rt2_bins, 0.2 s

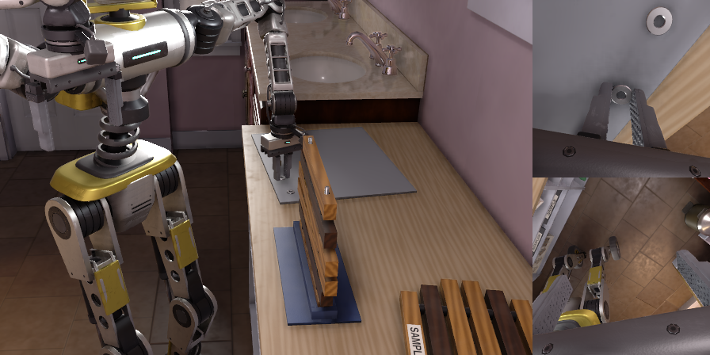R 336 -322 437, 0 0 -100, 0 -100 0, 110. L 168 399 26, 0 0 -100, -37 -93 0, 21. Base. Camera 1054 -799 778, -55 70 -46, 78 62 1

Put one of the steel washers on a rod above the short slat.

0 128 128 128 128 128 128 0 131 129 153 128 128 124 221 128 128 128
